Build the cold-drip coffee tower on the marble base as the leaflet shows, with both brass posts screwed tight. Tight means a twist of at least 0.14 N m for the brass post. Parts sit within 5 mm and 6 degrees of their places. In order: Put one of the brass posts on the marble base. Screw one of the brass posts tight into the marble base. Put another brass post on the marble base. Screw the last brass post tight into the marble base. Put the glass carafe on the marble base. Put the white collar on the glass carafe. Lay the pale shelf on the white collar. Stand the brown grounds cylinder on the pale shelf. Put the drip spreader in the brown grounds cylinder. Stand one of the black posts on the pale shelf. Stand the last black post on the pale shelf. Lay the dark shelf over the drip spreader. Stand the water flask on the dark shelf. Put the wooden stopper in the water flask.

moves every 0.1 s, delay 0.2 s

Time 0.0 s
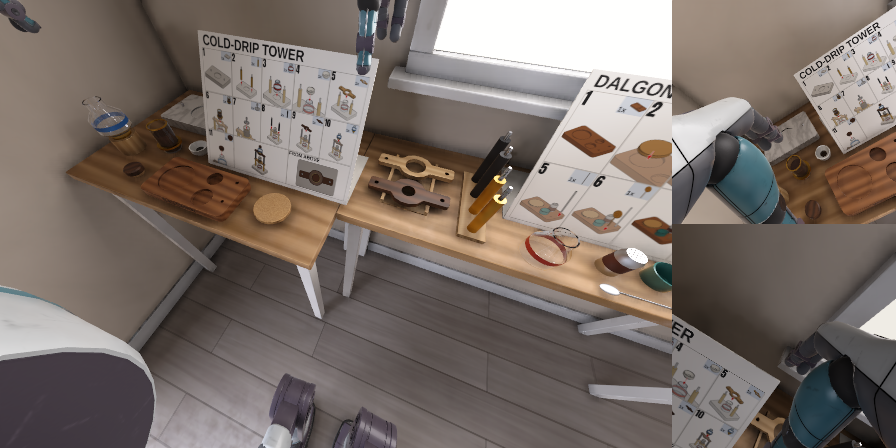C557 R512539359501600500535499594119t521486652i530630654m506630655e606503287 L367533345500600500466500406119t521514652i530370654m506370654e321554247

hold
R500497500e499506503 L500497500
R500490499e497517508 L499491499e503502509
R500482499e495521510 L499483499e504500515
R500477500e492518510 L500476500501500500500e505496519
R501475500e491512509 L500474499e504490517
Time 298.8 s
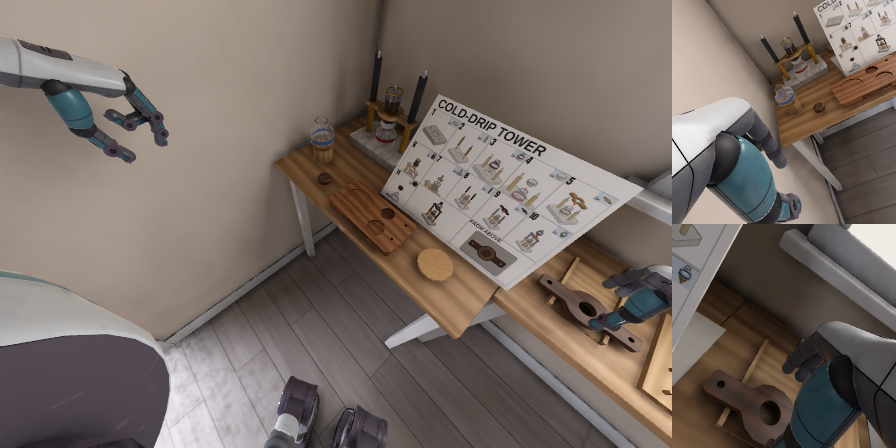C557 R637626278500600500576500565095t521501653i530616655m505616654e651540155 L406570336500600500435500424022t521471654i522413655m509445593e327579247

R500501500
hold
hold
R500506502
R501513503
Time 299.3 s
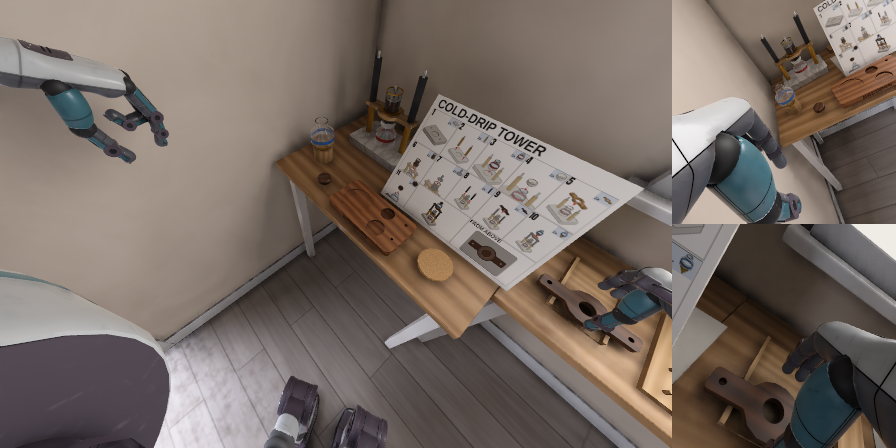C557 R637627278500600500576500565095t521501653i530616655m505616654e651540155 L406570336500600500435500424022t521471654i522413655m509445593e328579247

R501518503
R501518502501500500500
R501515501
R500511500
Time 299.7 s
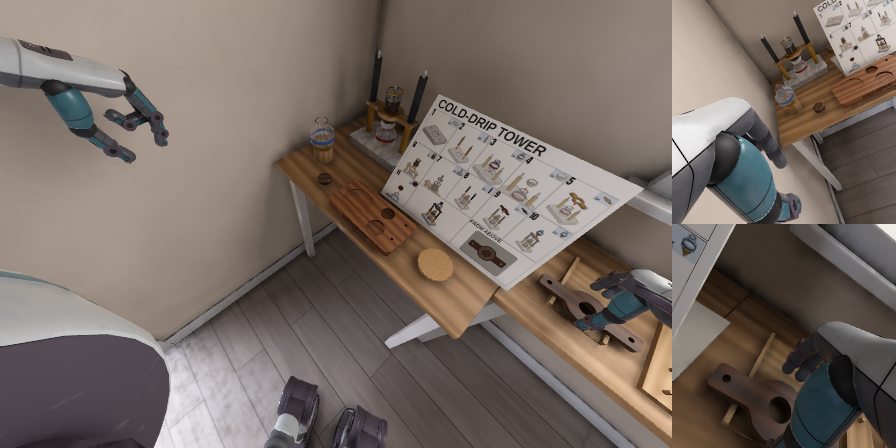C557 R637634279500600500576500565095t521501653i530616655m505616654e652541158 L406570336500600500435500424022t521471654i522413655m509445593e327579246

hold
hold
hold
Rt501502500i500498500m501498500
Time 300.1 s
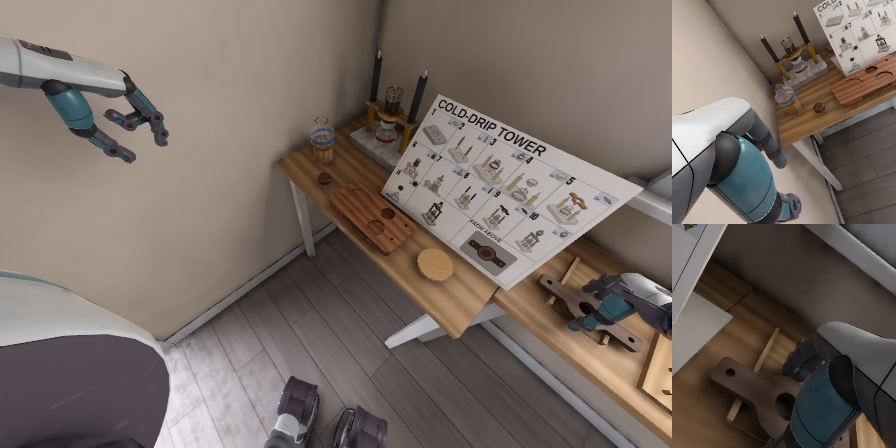C557 R637636279500600500576500566094t521501653i530615654m505616654e653541159 L406570336500600500435500424022t521471654i522413655m509445593e328579247

R500501500t501505500i500495500m501495500
Rt500505500i500495500m500495500
Rt500505500i500494500m500495500
Rt500505500i500494500m500495500
Rt500505500i500495500m500495500
Rt500505500i500495500m500495500
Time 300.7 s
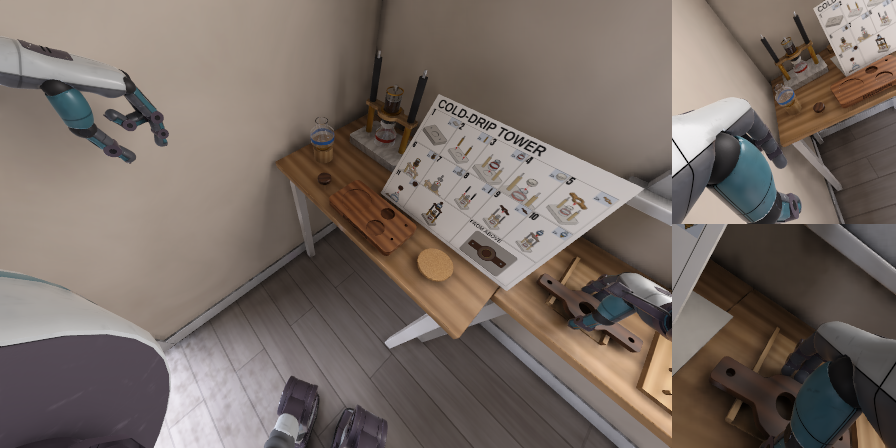C557 R637636279500600500576500566082t521507653i530608654m506609654e653541159 L406570336500600500435500424022t521471654i522413655m509445593e327579247

Rt500501500i500499500m499500500
Rt500510500i500494500m500497499
Rt501520499i500487500m500494499
R500498500t501528498i500482499m501491499
R500491500
R500481500t501528497i499481498m500490499
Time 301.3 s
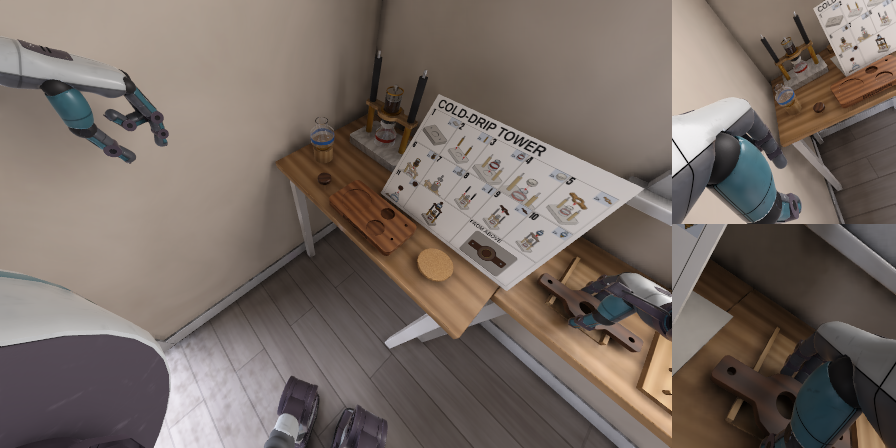C557 R637635279500600500576500566076t522510653i530605655m506607654e653541159 L406570336500600500435500424022t521471654i522413655m509445593e327579247

R499470499
R498460500
R497451501m501490499
R495446502
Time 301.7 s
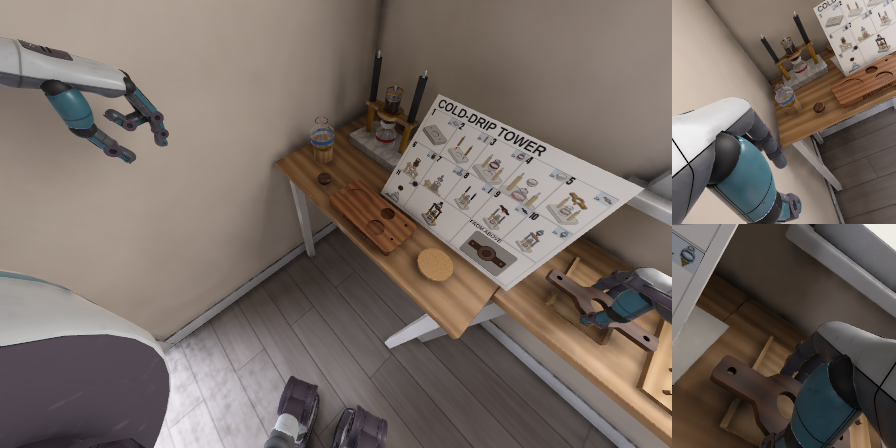C557 R637622279500600501576500565076t521510653i530605654m505606654e651539155 L406570336500600500435500424022t521471654i522413655m509445593e328579247

R492443503e499499497
R488444504e502500503
R480447508
R472452511
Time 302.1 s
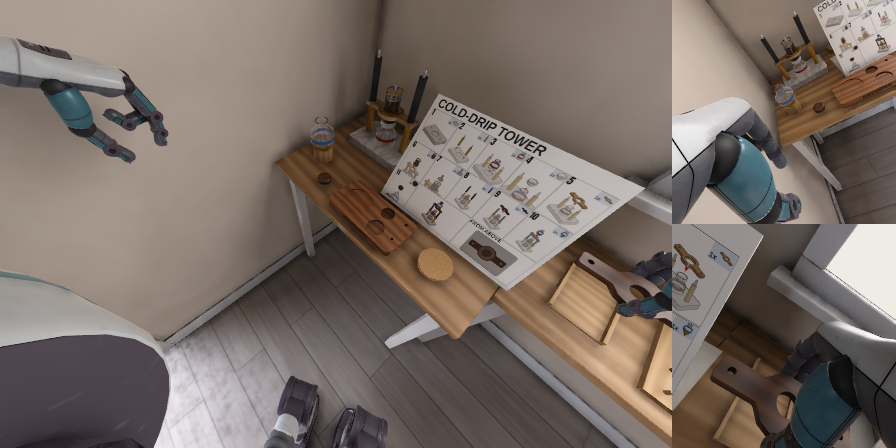C557 R633602280500600501576499565076t521510653i530605654m506606654e650538153 L406569335500600500435500424022t521471654i522413655m509445593e327578247

R461466516
R454478521e516497554
R451486528e516495567
R453489533e513494574
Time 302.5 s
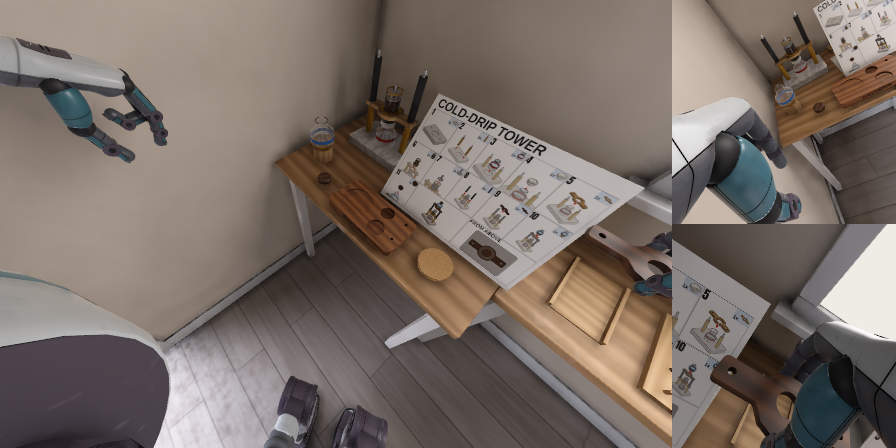C557 R619587286500600501576499565076t521510653i530605654m506606654e655537167 L406570336500600500435500424022t521471654i522413655m509445593e327579247

R456491538e509494579
R459490541e503492580
R462490543e498492578
R465489545e492491576
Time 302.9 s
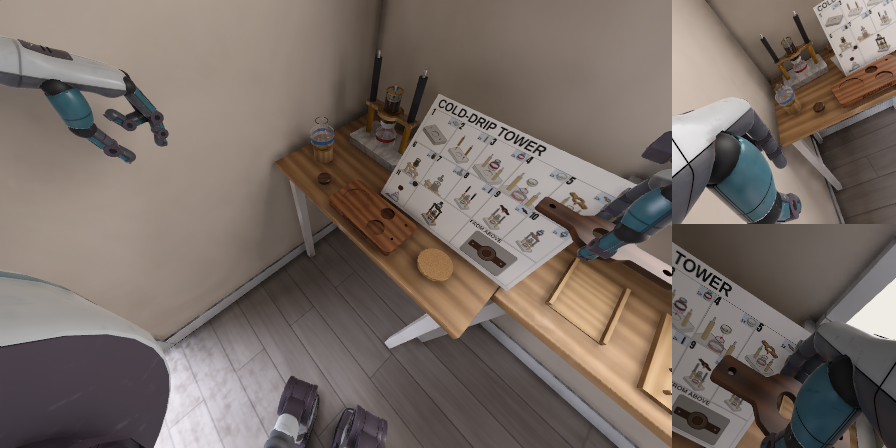C557 R601583300500600501576500565076t521510653i530605654m506606654e659534197 L406570336500600500435500424022t521471654i522413655m509445593e327578247

R467491546e488492572
R468489547e485492567
R469489548e483492562
R469489548e480491559
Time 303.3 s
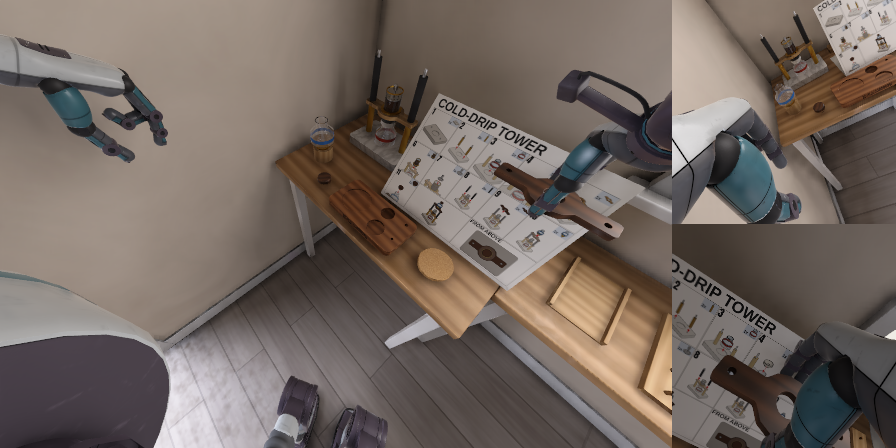C557 R586578322500600500576500565076t521510653i530605654m506606654e654531227 L406570336500600500435500424022t521471654i522413655m509445593e327578247

R469490547
R469489547
R470490547
R470489547e472493547
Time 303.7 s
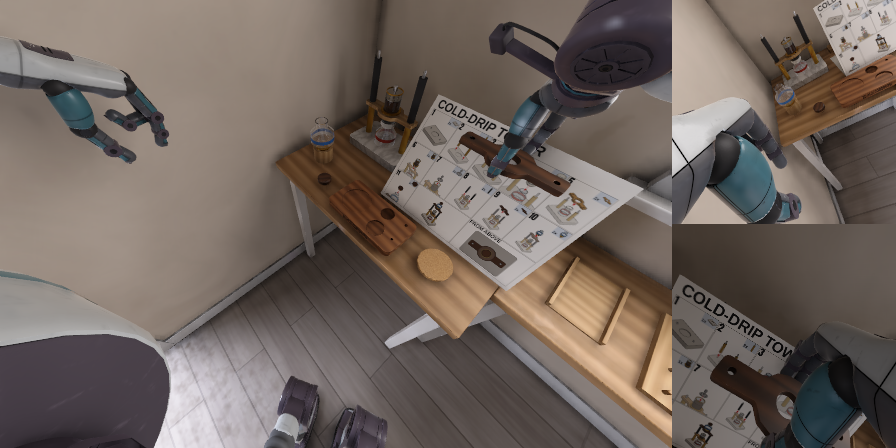C557 R575575339500600500576500565076t521510653i530605654m506606654e645529251 L406570336500600500435500424022t521471654i522413655m509445593e327579247

R470489547501500501500e469491545
R469489547e467490543
R469489547e466493541
R469490547e464491539
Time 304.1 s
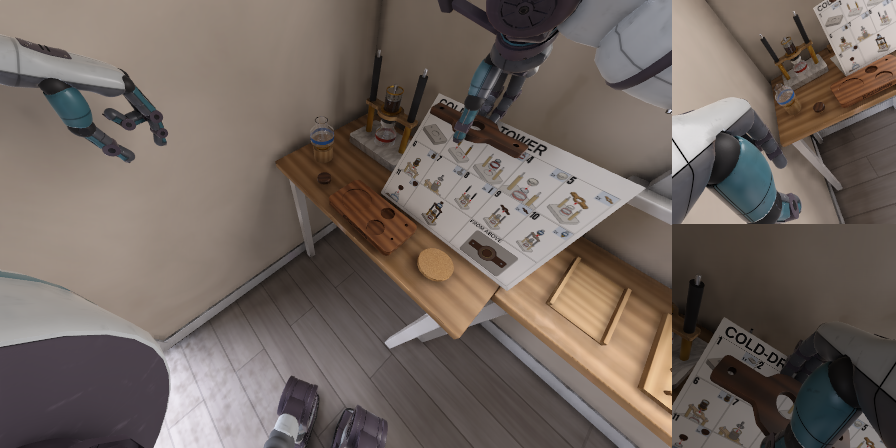C557 R563570359500600500576501565076t521510653i530605654m506606654e632525270 L406569336500600500435500424022t521471654i522413655m509445593e327578247

R471491548
R472489549
R474490549
R476489551501500500500e459493531
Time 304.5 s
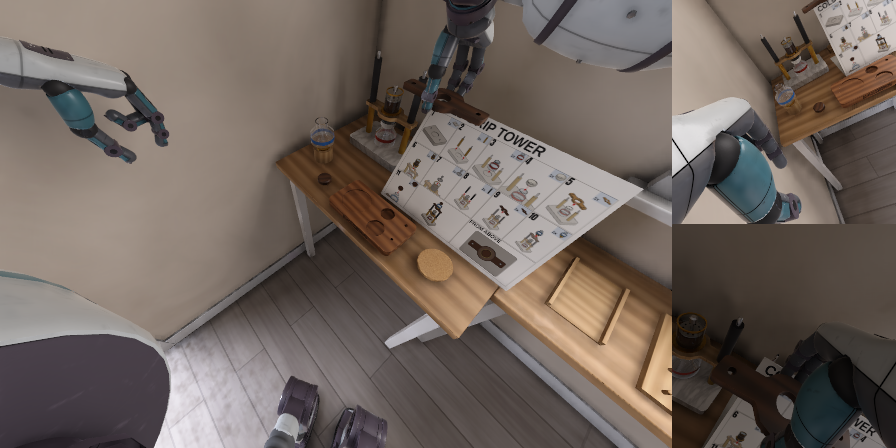C557 R551566379500600499576501565076t521510653i530605654m506606654e617523286 L406570336500600500435500424022t521471654i522413655m509445593e328579247

R479489552e459491528
R483490553e458493526
R490491555e459496523
R496492555e459497521
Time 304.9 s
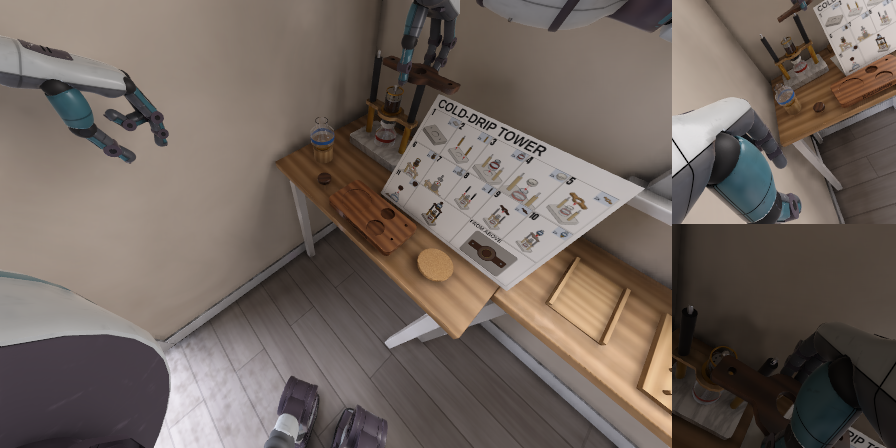C557 R541561400500600499576501565076t521510653i530605654m506606654e599519298 L406570336500600500435500424022t521471654i522413655m509445593e327578247

R501494551e461499519
R503496546e464500515
R505501538e469502513
R504504529e476502509
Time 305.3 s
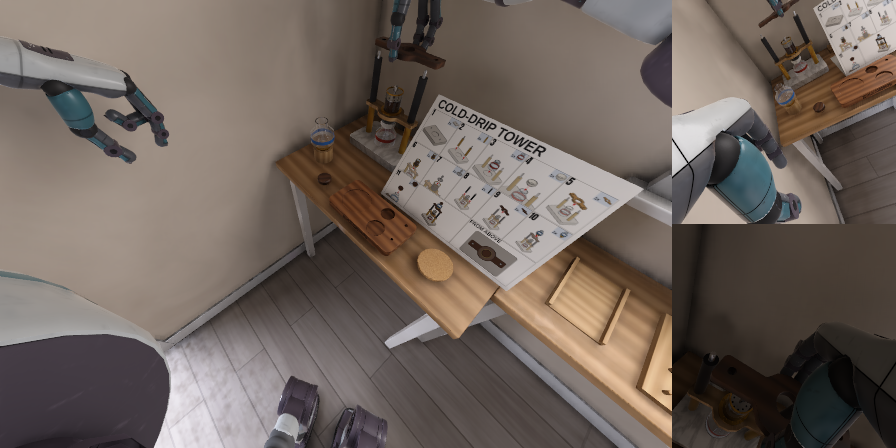C557 R540559421500600499576501565076t521510653i530605654m506606654e581519307 L406570336500600500435500424022t521471654i522413655m509445593e328579247

R503508517
R503508508
R503507502
hold
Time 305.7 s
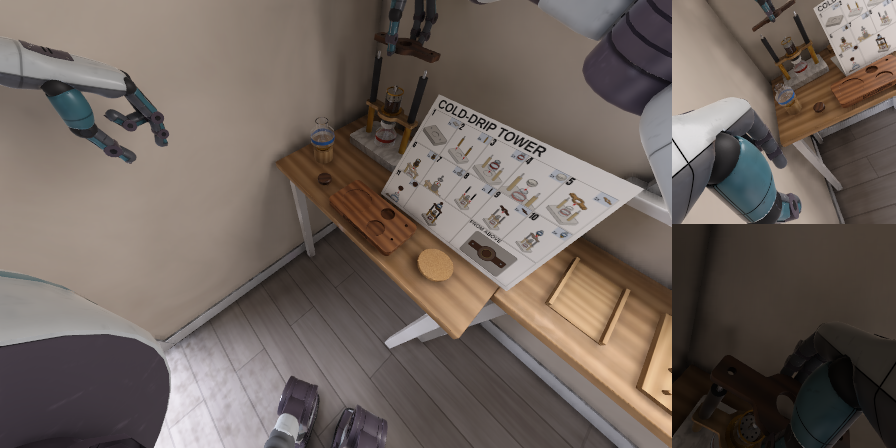C557 R541561429500600500576500565076t521510653i530605654m506606654e574520309 L406570336500600500435500424022t521471654i522413655m509445593e328579246

hold
hold
hold
R499502500
R498504499500499500500
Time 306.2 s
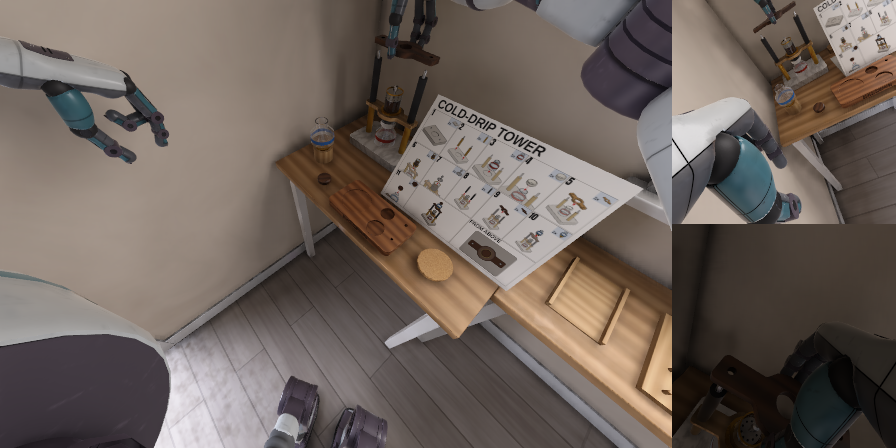C557 R542562429500600501576500565076t521510653i530605654m506606654e574521309 L406570336500600500435500424022t521471654i522413655m509445593e328579247

R497505499
R498505500
R498505500
R499505500500499500500
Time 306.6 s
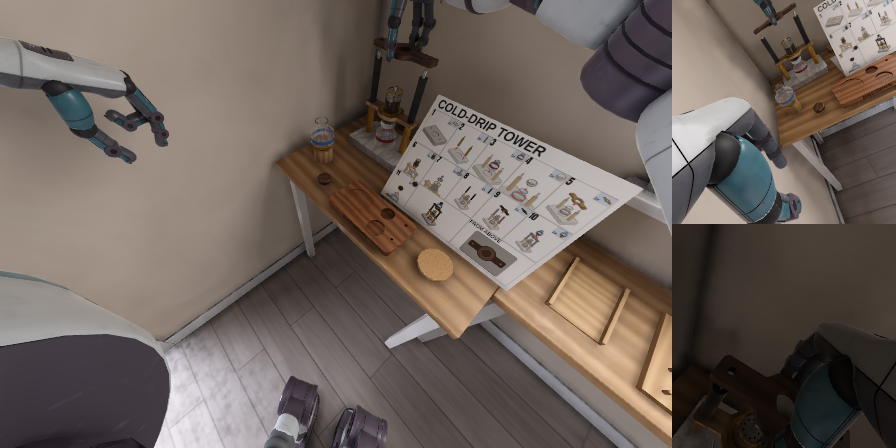C557 R541564429500600501575500566076t521510653i530605654m506606654e575522309 L406570336500600500435500424022t521471654i522413655m509445593e328579247

R500505500
R501506500
R500506500
R500506500
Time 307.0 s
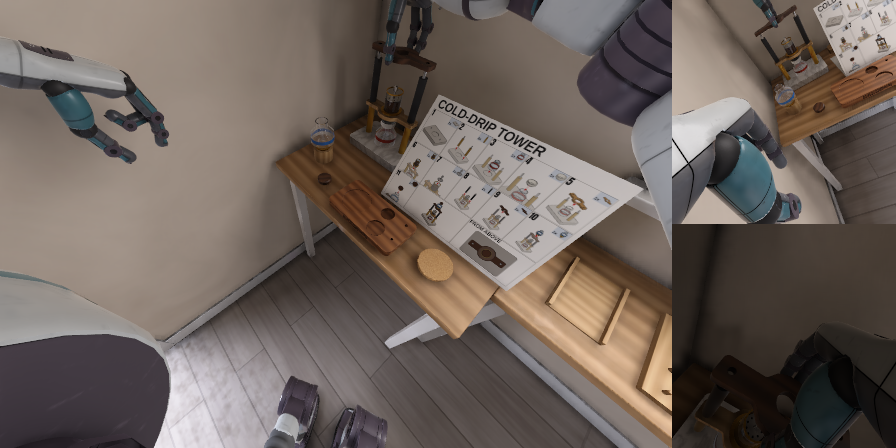C557 R541566429500600501575499566076t521510653i530605654m506606654e575523309 L406570336500600500435500424022t521471654i522413655m509445593e328579247

R500506500
R500506499
R500506499
R500506500
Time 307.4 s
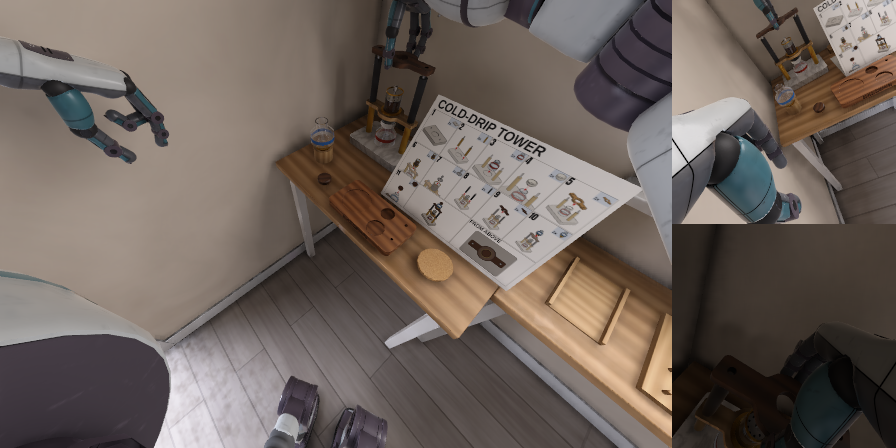C557 R541568429500600501575499566076t521510653i530605654m506606654e576525309 L406570336500600500435500424022t521471654i522413655m509445593e328579246

R500506500
R499505500
R500503500
R500502500
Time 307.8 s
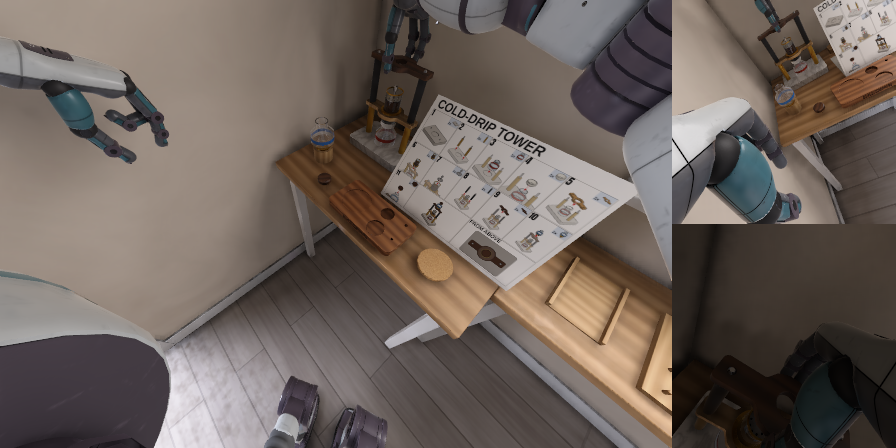C557 R541571429500600501575499566076t521510653i530605654m506606654e576526309 L406570336500600500435500424022t521471654i522413655m509445593e328579246

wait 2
Rt500514500i500491500m500495500
Rt501500500i500500501m500499500
Rt500499500i500501500m500501500
hold
Rt499500500i500501500m500501500
R500501500i500501500m500501500
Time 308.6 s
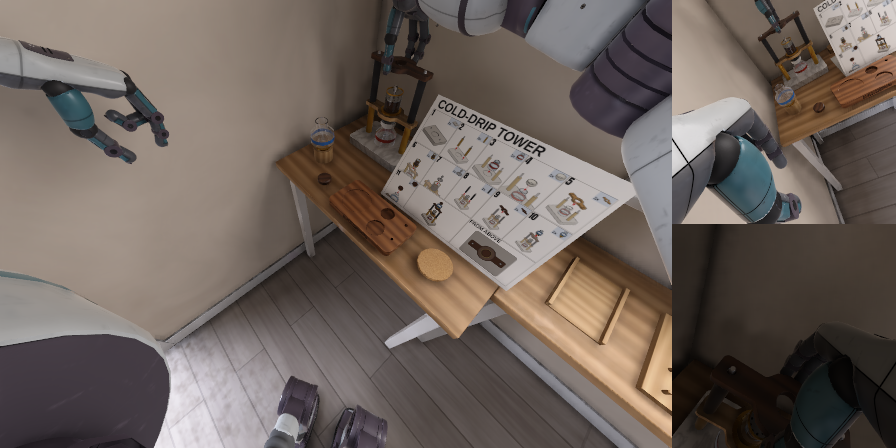C557 R541571429500600501575499566080t522507653i530607655m506608654e576526310 L406570336500600500435500424022t521471654i522413655m509445593e328579247

Rt500496500i500505500m500505500
Rt500492500i500508500m500509500
hold
Rt500496500m500503500
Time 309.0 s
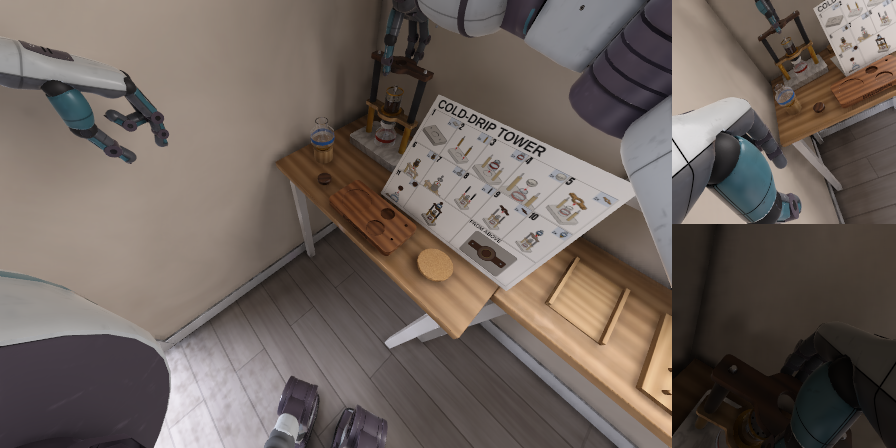C557 R541572429500600501575500566085t521505653i530610655m506611654e576526310 L406570336500600500435500424022t521471654i522413655m509445593e328579247

hold
hold
R500495500
R500487500
R498479500500499500500e498486498
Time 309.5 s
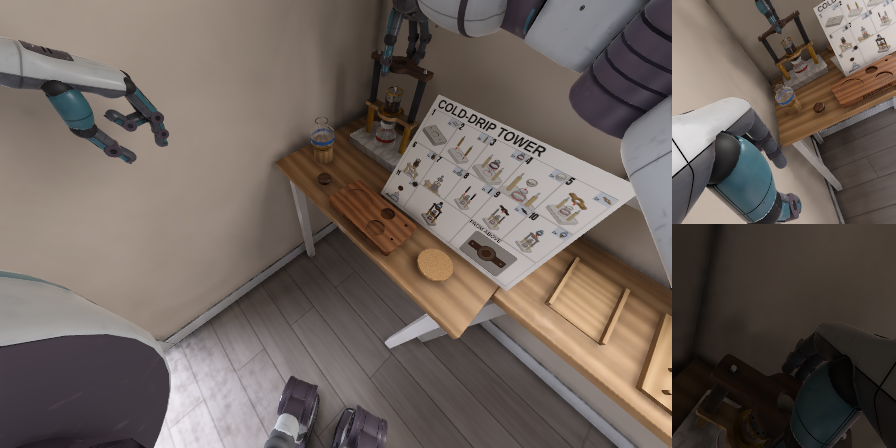C557 R541572429500600500575500566096t521500653i530615655m506616654e576526310 L406570336500600500435500424022t521471654i522413655m509445593e328579247

R496474499500496500500
R492475498500491500500
R487484496500486500500
R481491495500482500500
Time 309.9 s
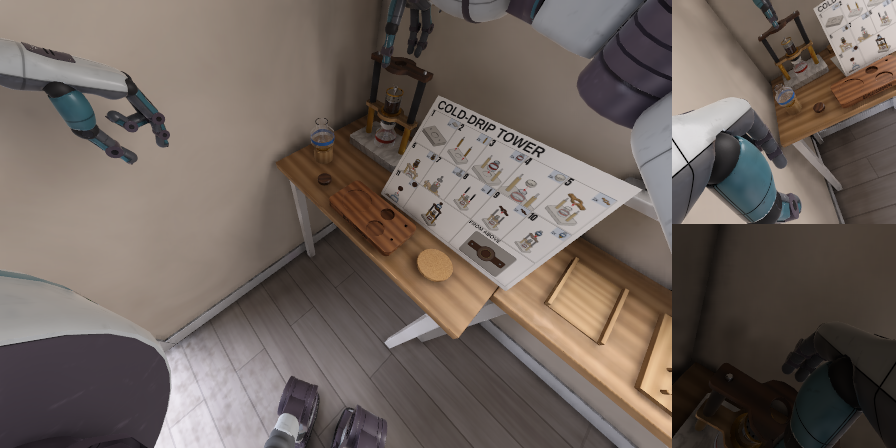C557 R539563429500600500571500571096t521500653i530615655m506616654e576522309 L406571336500600500435500424022t521471654i522413655m509445593e328579246

R476496494500481500500
R470501492500481501500e509502497
R463507490500481501500e505503499
R461511489500480501500
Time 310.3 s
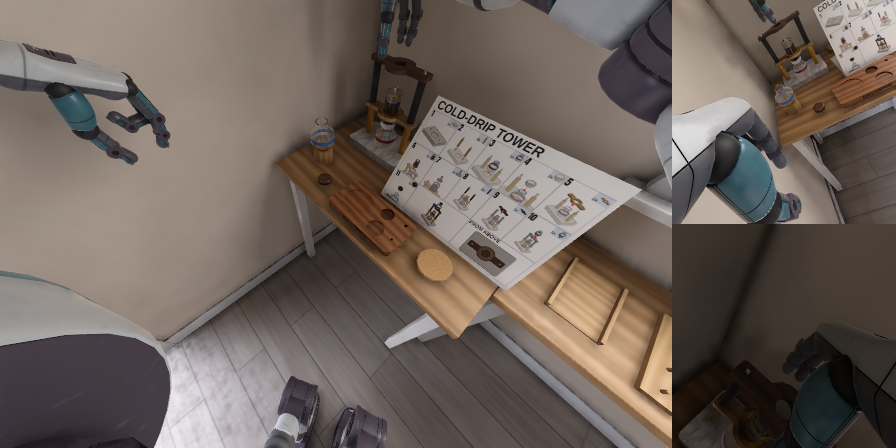C557 R531560427501600500553499585096t521500653i530615655m506616654e580521308 L406571336500600500435500424022t521471654i522413655m509445593e327579246

R460512490500480501500
R463514490500481501500
R464515491500481501500
R465515491500481501500e498510502
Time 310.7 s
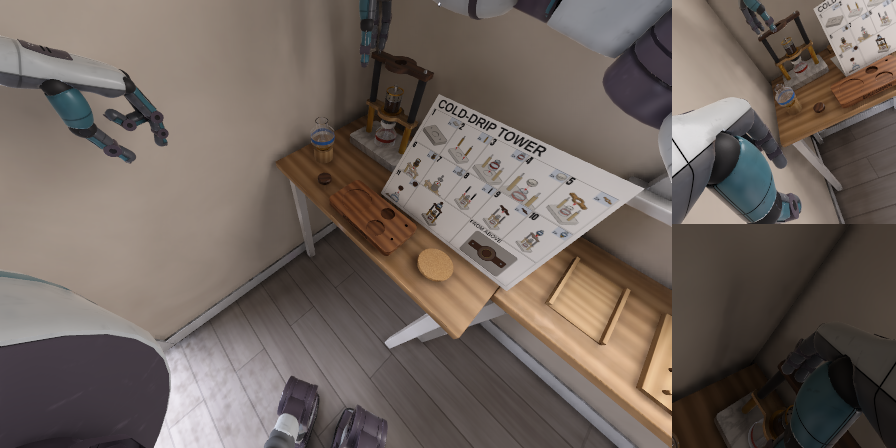C557 R515564422501600500527500596096t521500653i530615655m506616654e580524308 L406570336501600500435500424022t521471654i522413655m509445593e328579247

R464514490500480501500
R465515490500480501500
R468518491500481501500
R471520493500481501500
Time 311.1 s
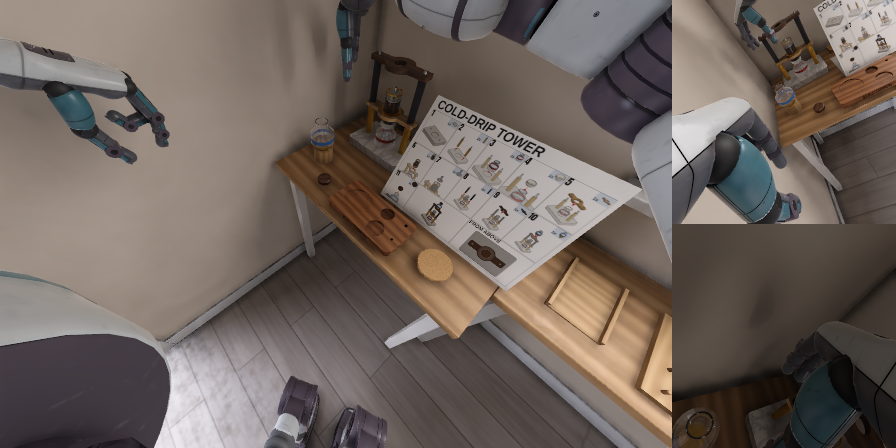C557 R500570418501600500500500600096t521500653i530615655m506616654e579530309 L406571336500600500435500424022t521471654i522413655m509445593e328579246

R475523494500481501500
R479525495500481501500
R482526495500481501500e497518502
R486527496500483500500
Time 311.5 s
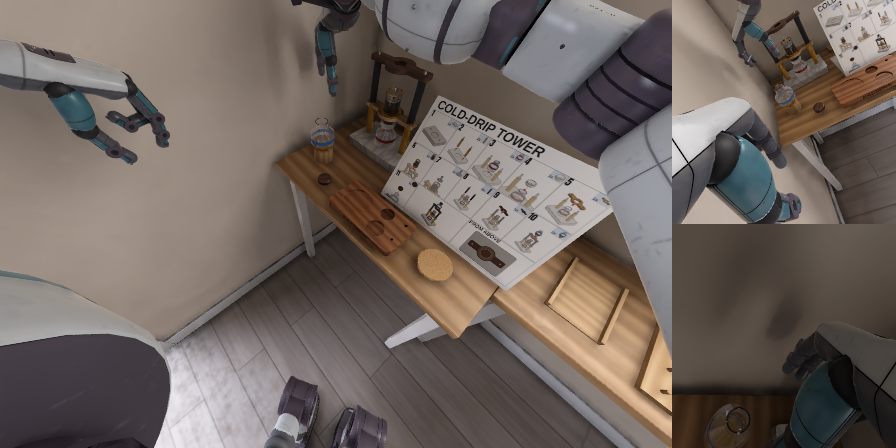C557 R489579415500600500472500596096t521500653i530615655m506616654e577538310 L406571336500600500435500424022t521471654i522413655m509445593e328579246

R490528497500487500500
R492527498500492501500
R495527498
R497522499
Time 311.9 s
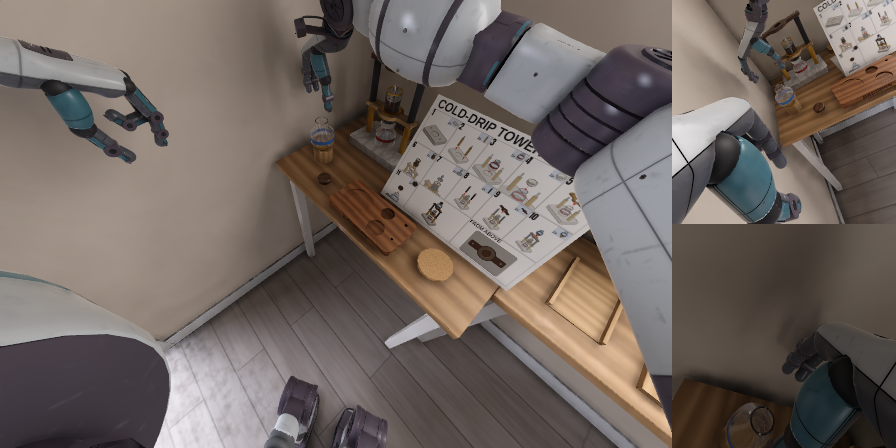C557 R483589414501600500452500588096t521500653i530615655m506616654e576544310 L406570336500600500435500424022t521471654i522413655m509445593e328579247

R499515500500500500500
R500507500
R500503500
hold
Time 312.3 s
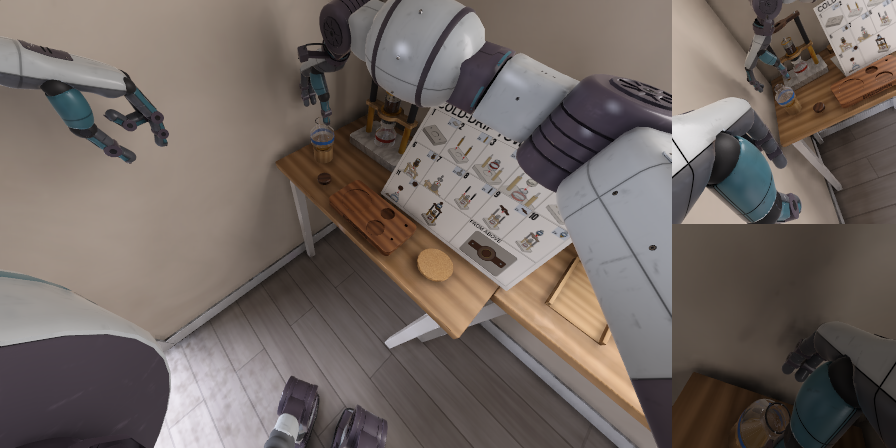C557 R482597413500600500451500587096t521500653i530615655m506616654e575548310 L406570336500600500435500424022t521471654i522413655m509445593e327579247

hold
hold
R503507501t500504500i500497500m500497500e501500500
R506514503t500508500i500494500m500493500
R506519503t500510500i500491500m500490500
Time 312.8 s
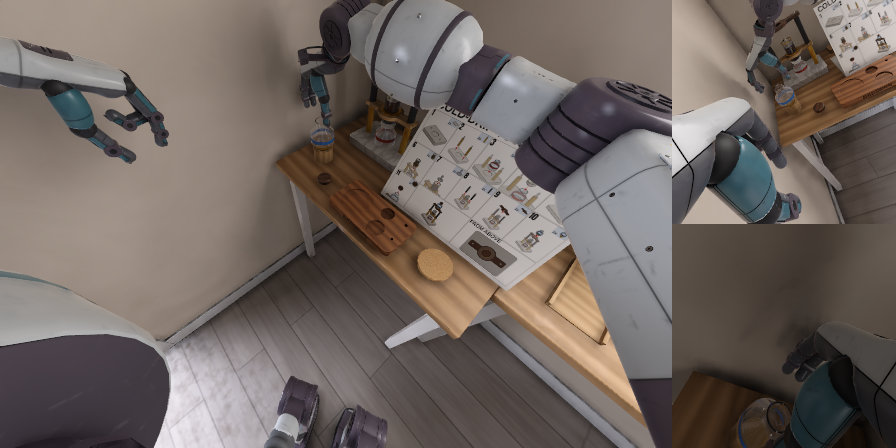C557 R482598413500600500451500587095t521500653i530615655m506616654e575549310 L406570336500600500435500424022t521471654i522413655m509445593e328579247

R504521502t500511500i500489500m500489500
R502518501t500511500i500489500m500489500
R501513500t500503500i500499500m500499500
R499506500t501511500i500494500m500497500
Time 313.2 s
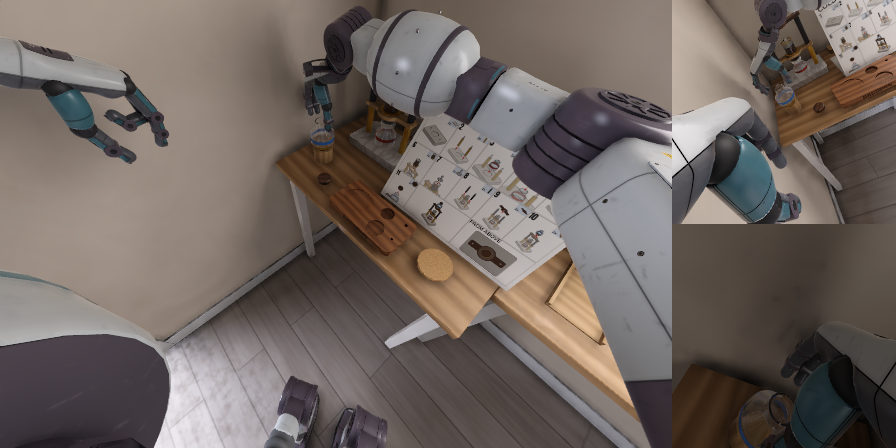C557 R484606414500600500451500587073t521511653i530604655m506604655e576553309 L406570336500600500435500424022t521471654i522413655m509445593e327579246

Rt500499500i500498500m500498500
R500500500t500503500i500496500m500496500
Rt500506499i500495499m500496499
Rt500501500i500499500m500499500
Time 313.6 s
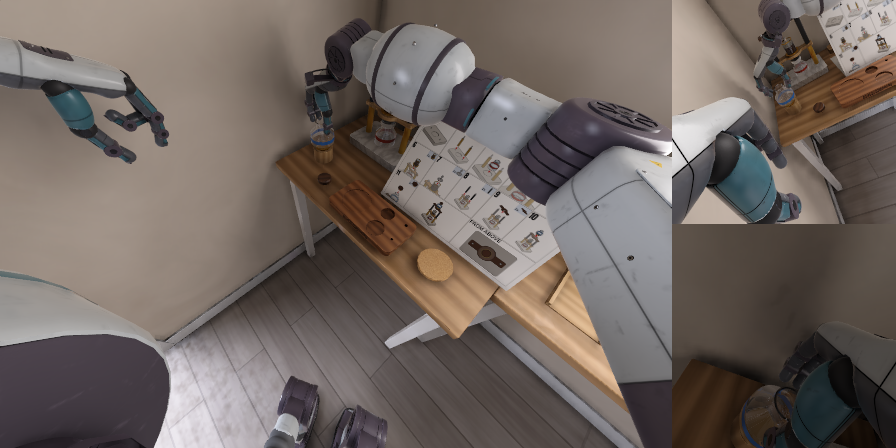C557 R484608415500600500451500587061t522518653i530599655m506600655e576554309 L406570336500600500435500424022t521471654i522413655m509445593e328579247

Rt500504500i500497500m500498500
Rt499500500i500498500m500497500
Rt500504500i500495500m500495500
Rt500504500i500495500m500495500
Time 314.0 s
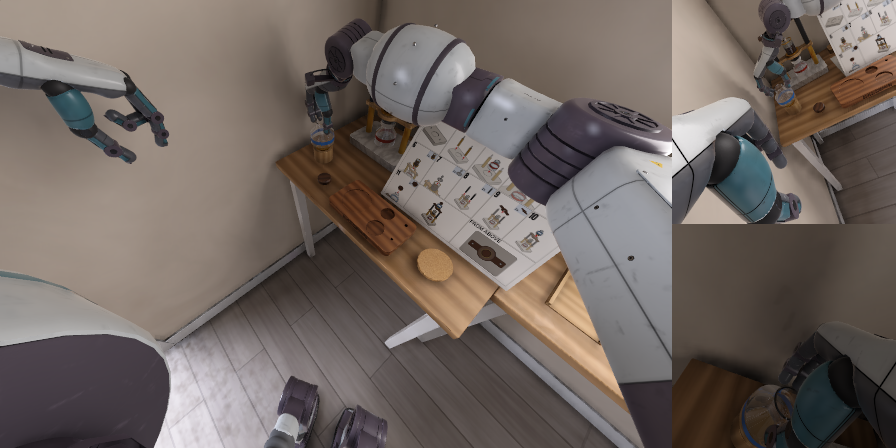C557 R484608414500600500451500587055t522521653i530595655m506597654e576554309 L406570336500600500435500424022t521471654i522413655m509445593e328579247

Ri500495500m500495500
Rt500503500i500495500m500495500
Rt500503500i500495500m500495500
Rt500504500i500495500m500495500
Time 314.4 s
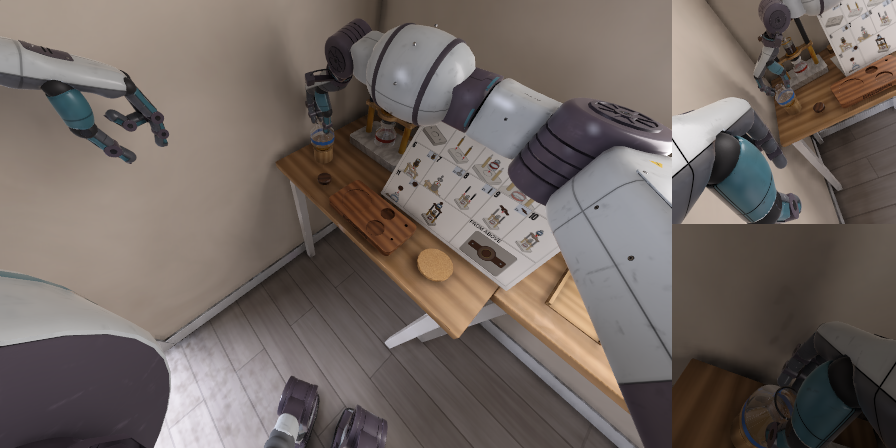C557 R484608414500600500451500587046t522525653i530590655m506591654e576554309 L406570336500600500435500424022t521471654i522413655m509445593e328579247

Rt500504500i500495500m500495500
Rt500504500i500495500m500495500
Rt500499500i500501500m500495500
Rt500501500i500499500m501500500
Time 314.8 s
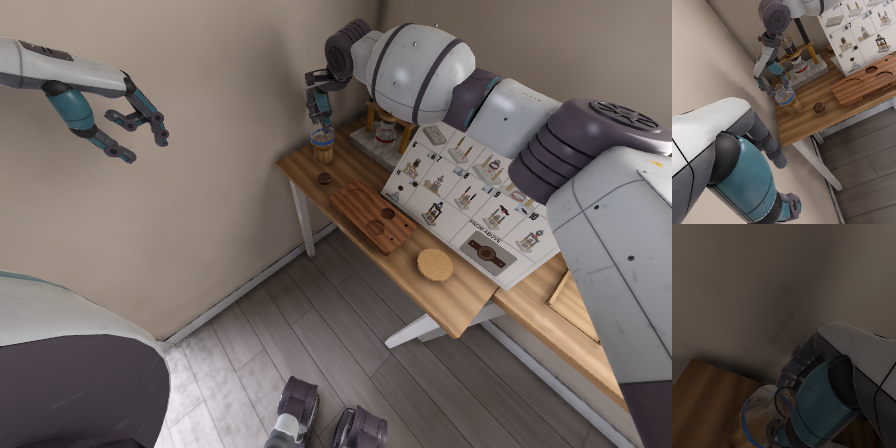C557 R484608414500600500451500587037t522528653i530585655m506585654e576554309 L406570336500600500435500424022t521471654i522413655m509445593e328579247

Rt500510498i500494498m500498499
Rt501519496i500488497m500496498
Rt501517496m500495498
R500495500t501517496i499489497m500494498
R500487500m500493498
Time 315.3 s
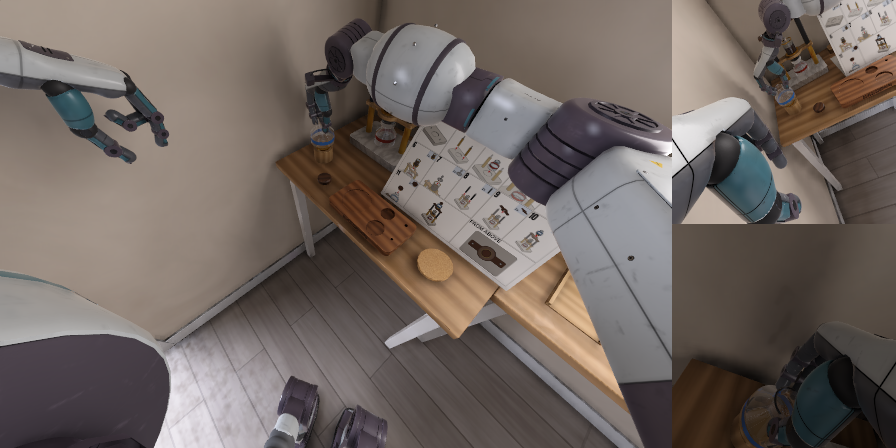C557 R484608414500600500451500587034t522530653i530583654m506584654e576554309 L406570336500600500435500424022t521471654i522413655m509445593e328579247

R500474500t502518496i499487497e501484502
R500463500t502520495i500486496e501478502
R501452500t502522495i500485496m501493498e501473502
R502445500t502523494m501492497e500472502
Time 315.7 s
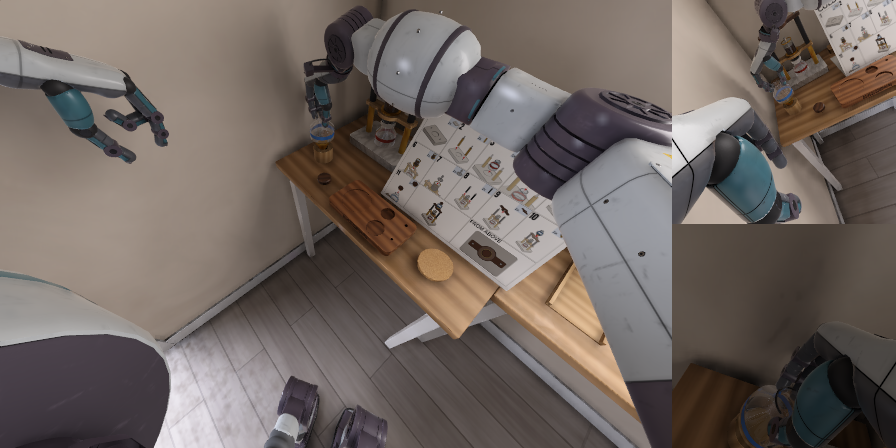C557 R484599414500600500451500587033t521530653i530583654m505584654e576549309 L406570336500600500435500424022t521471654i522413655m509445593e327579246

R506442501499499500500i499485496e500470501
R511442503e500471500
R517444505e504471497
R523447506e506473496
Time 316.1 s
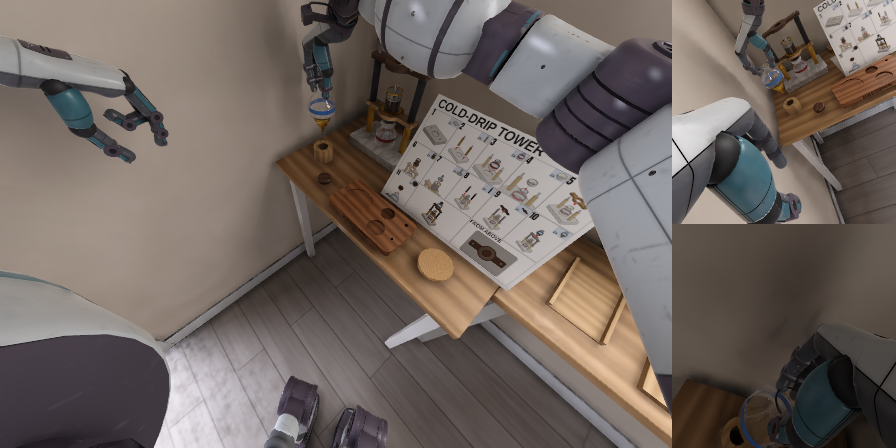C557 R487576415500600500450500587033t521530653i530583654m506584654e577537310 L406570336501600500435500424022t521471654i522413655m509445593e328579247

R531451507e507477496
R536454509e508479495
R542460510e510480494
R544464511e509482494
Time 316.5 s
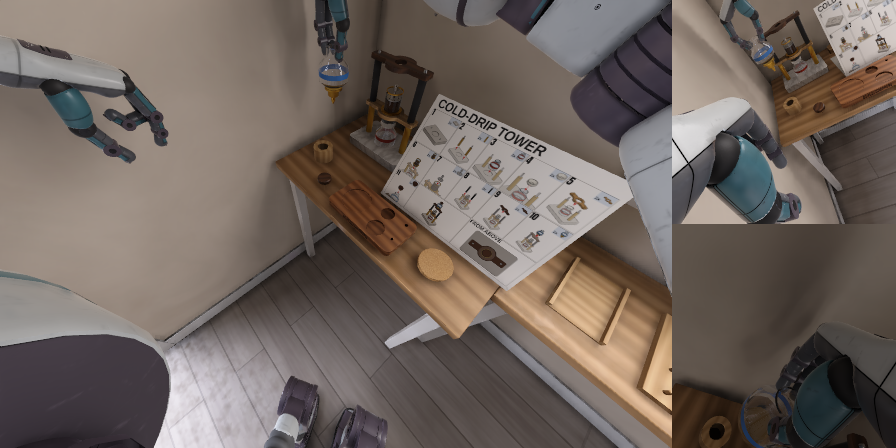C557 R498556418500600500450500587033t521530653i530583654m506584654e579527308 L406570336500600500435500424022t521471654i522413655m509445593e328579247

R546464511e509483493
R546465511e506484495
R546467511e503484495
R545469511500500500500e499483498
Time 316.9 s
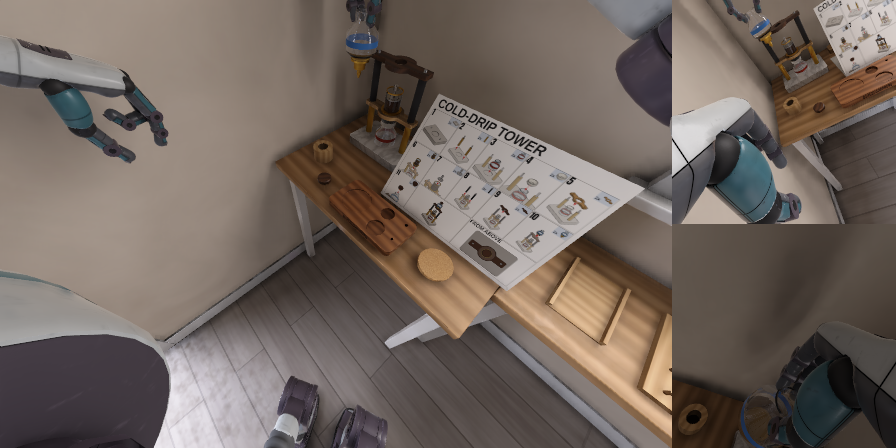C557 R517541422500600499450500587033t521530653i530583654m506584654e583520306 L406570336500600500435500424022t521471654i522413655m509445593e328579247

R544474511e500485496
R541482510
R533497508
R521509505
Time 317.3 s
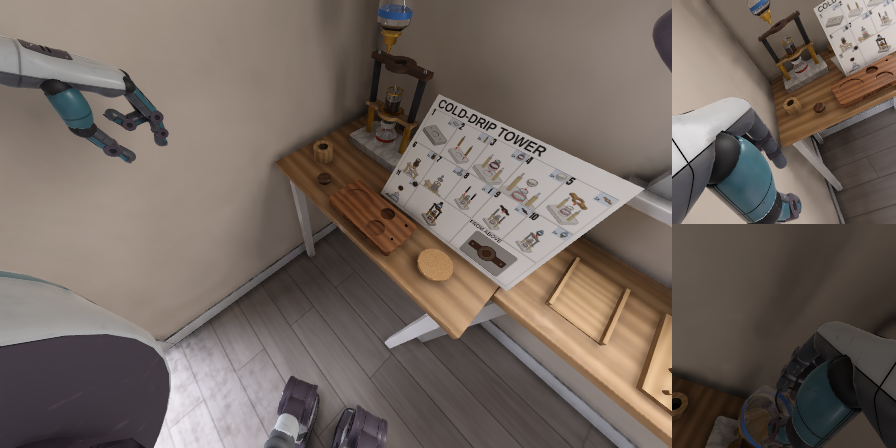C557 R535531427500600499450500587033t521530653i530583654m506584654e583514305 L406570336500600500435500424022t521471654i522413655m509445593e328579247

R510515503
R504513501t503523494
R500506500
hold
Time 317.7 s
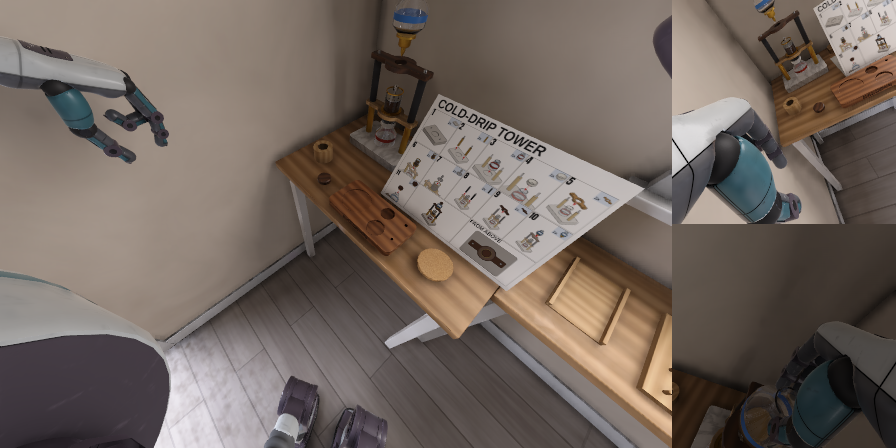C557 R541535428500600499450501587033t521530653i530583654m506584654e584517305 L406570336500600500435500424022t521471654i522413655m509445593e327579246

hold
hold
hold
R501501499
R501503499501500500500
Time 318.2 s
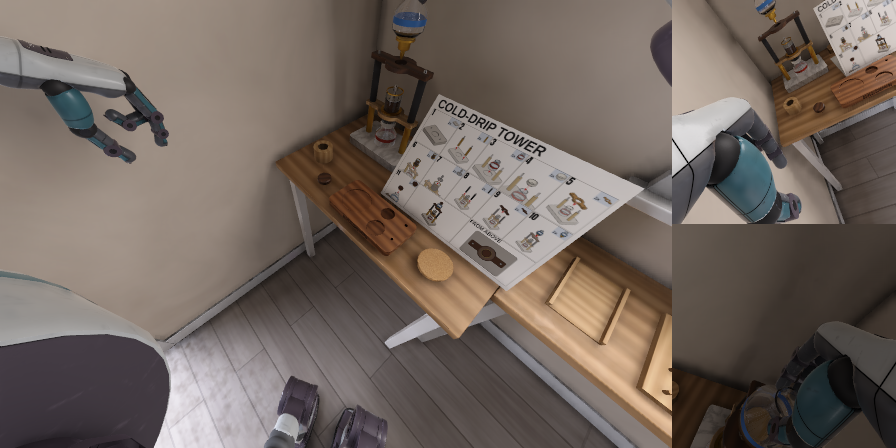C557 R541536428500600499450501587033t521530653i530583654m506584654e585518305 L406570336500600500435500424022t521471654i522413655m509445593e327579246

R501505499
R500505499502500499500
R499505499
R500505499
